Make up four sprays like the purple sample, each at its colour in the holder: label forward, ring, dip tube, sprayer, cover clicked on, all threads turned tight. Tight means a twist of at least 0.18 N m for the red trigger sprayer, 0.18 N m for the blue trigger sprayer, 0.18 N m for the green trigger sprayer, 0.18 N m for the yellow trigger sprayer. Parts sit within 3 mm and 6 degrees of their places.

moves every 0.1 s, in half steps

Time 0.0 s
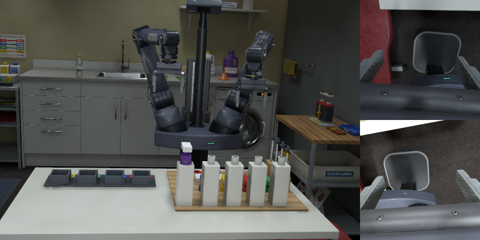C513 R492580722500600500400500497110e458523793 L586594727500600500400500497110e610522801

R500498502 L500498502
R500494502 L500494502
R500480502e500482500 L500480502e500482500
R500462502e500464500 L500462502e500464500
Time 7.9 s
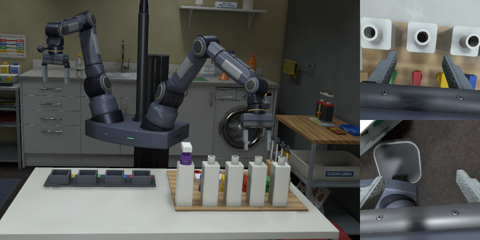C513 R364577736500600500409500541110e382508812 L576614622503594466400500490070e529526698

R499500504 L498498502
hold
L498498502
hold
R499498504 L497496504
R499498506 L497494504
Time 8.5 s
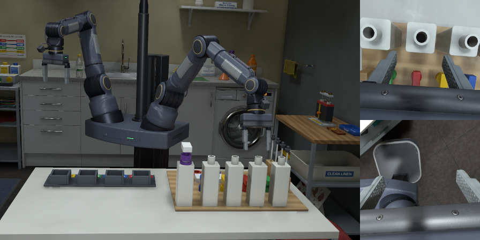C513 R364577736500600500409500541110e382508812 L576614622503594466400500490070e529526698

hold
hold
hold
L499518496
L500542488
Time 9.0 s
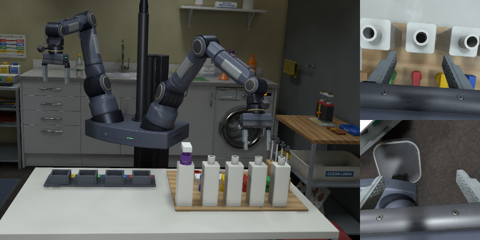C513 R364577737500600500409500541110e382508813 L576614622503594466400500490070e529527697

L502556480
L502558478498500498500
L502558480
L501552484
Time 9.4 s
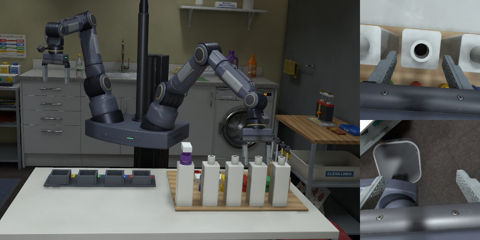C513 R364577737500600500409500541110e382508813 L576628616504594466400501490070e532534691

L500540488
L500526492500498500482
L499518496
L500510498
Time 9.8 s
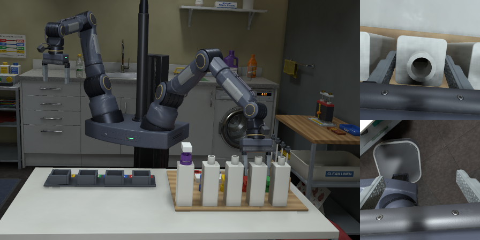C513 R364577737500600500409500541110e382508813 L576635614504594466401500489070e533540687

hold
hold
hold
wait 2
L500496502500500500495
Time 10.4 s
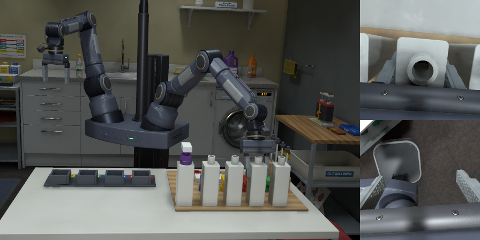C513 R364577737500600500409500541110e382508812 L577636614504594466401500489056e533540687

L500492502
L499474506
L498450510
L495434525
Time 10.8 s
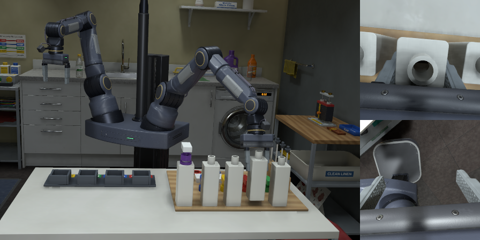C513 R364577737500600500409500541110e382508813 L577629615504594466401501489056e532537689

L491430543
L480442569
L466460587
L445474589
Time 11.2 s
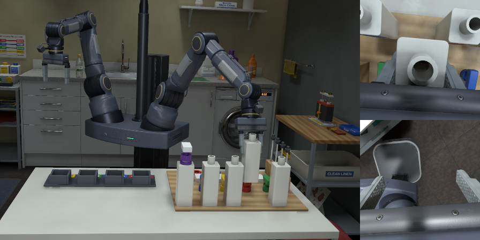C513 R364577737500600500409500541110e382508813 L572619628504594466401501489056e528523701

L425486579
L398494559
L381496543
L370498527
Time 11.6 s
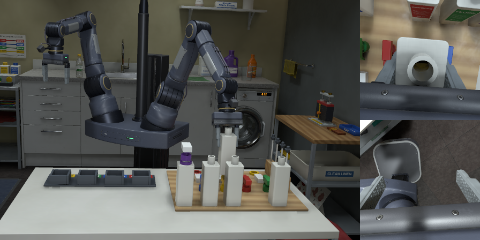C513 R364577737500600500409500541110e382508812 L548617641505594466401501489056e521513715

L366500516
L368500508
L369500504
L369502502
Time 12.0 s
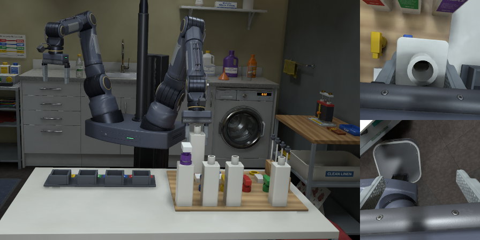C513 R364577737500600500409500541110e382508812 L523617643504594466401501489056e516509720

L367502501
L365502501
L367502501
L367502503500502502500e430498482
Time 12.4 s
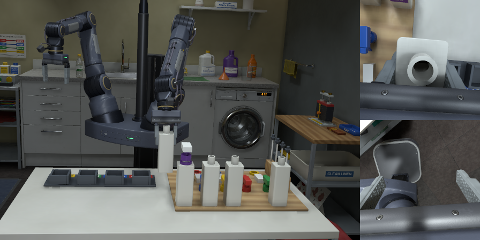C513 R364577737500600500409500541110e382508812 L490618642505594466401501490056e505508716

L368502506e422500484
L368504508e419504486
L367504510e419508487
L367504512e416512491
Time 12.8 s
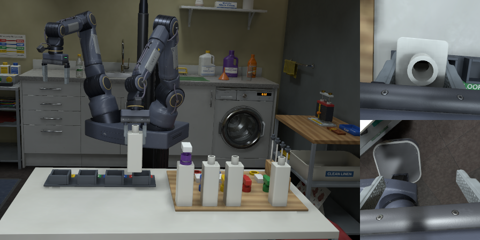C513 R364577737500600500409500541110e382508813 L460620644504594466400501490056e487509713

L371502510e418516493
L369502510e417520495
L369502510e417526497
L371502510e419530498
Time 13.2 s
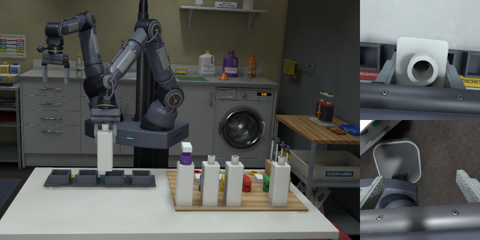C513 R364577737500600500409500541110e382508813 L432621646504594466401501490056e469513712

L367502510e419536498
L370504508e421542496
L378506510e425546497
L396508507e435544497
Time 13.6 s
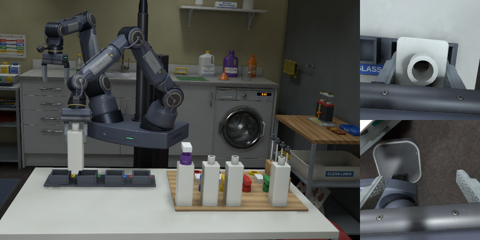C513 R364577737500600500409500541110e382508813 L404622647504594466401501490056e452522712

L413508507e445542497
L442506504e464532497
L465504503e476522497
L483502503e488512498
